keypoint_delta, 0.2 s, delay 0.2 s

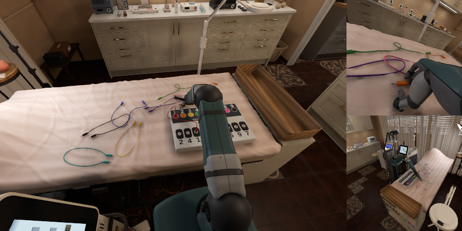R 68 802 799, -32 94 12, 35 1 93, 22, tips 16 19 106, 17 69 107, 7 43 73. Base. Head -12 49. Camera 798, 0 75 66, 100 0 0

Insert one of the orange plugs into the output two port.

R500500500502500505498500495t501506500i500498500m500500500 B500500500
